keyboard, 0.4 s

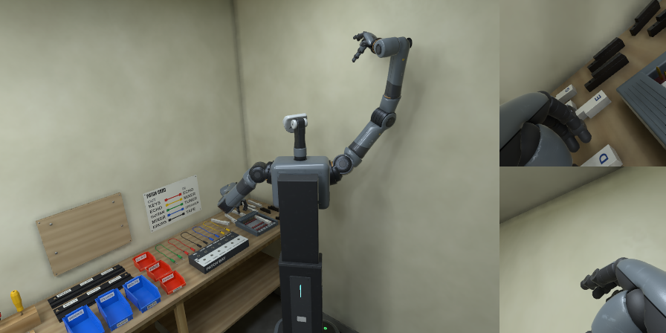R 509 -25 1567, -36 42 83, 27 -81 52, 96, tips 17 -13 122, 29 106 123, 6 107 125, -18 107 121. L -140 1014 2036, 2 100 3, -72 3 -69, 37, tips 16 -20 124, 26 -74 125, 6 -73 124, -13 -40 67. Base. Camera 1916, -3 32 95, 100 8 0

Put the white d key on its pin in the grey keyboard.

L> f20 w2 q1 x15 thumb 0 -5 0 index -1 7 0 middle 0 7 0
